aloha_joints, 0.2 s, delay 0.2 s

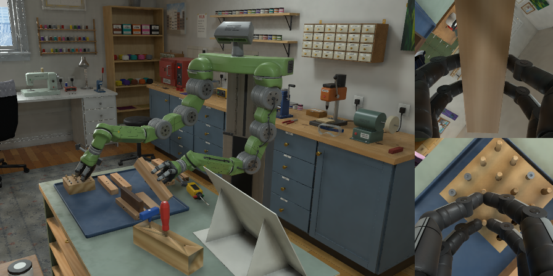R joints 12 36 27 39 125 101 -68, 692 -428 75, 20 -45 -87, -91 -41 0, 0, tips 18 -7 146, 18 6 146, -18 10 147, -18 -10 147. L joints -29 3 11 93 108 41 86, 670 14 165, 100 2 -4, 1 63 78, 42, tips 19 29 145, 18 -30 146, -18 -29 145, -18 29 145. Torso joints 681. Base. Camera 1688 1002 747, -78 -56 -28, -58 81 2
[-0.510, 0.049, 0.188, 1.619, 1.883, 0.713, 1.501, 0.33, 0.019, 0.029, 0.145, 0.018, -0.030, 0.146, -0.018, -0.029, 0.145, -0.018, 0.029, 0.145, 0.205, 0.626, 0.476, 0.681, 2.178, 1.767, -1.193, 0.00, 0.018, -0.007, 0.146, 0.018, 0.006, 0.146, -0.018, 0.010, 0.147, -0.018, -0.010, 0.147, 0.681, 0.000, 0.000, 0.000]

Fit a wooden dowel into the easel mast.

[-0.510, 0.048, 0.189, 1.621, 1.884, 0.713, 1.500, 0.22, 0.018, -0.016, 0.119, 0.019, 0.032, 0.096, -0.017, 0.032, 0.097, -0.017, -0.032, 0.103, 0.204, 0.623, 0.522, 0.687, 2.151, 1.827, -1.240, 0.00, 0.018, -0.005, 0.145, 0.018, 0.003, 0.144, -0.018, 0.004, 0.145, -0.018, -0.004, 0.145, 0.681, 0.000, 0.000, 0.000]
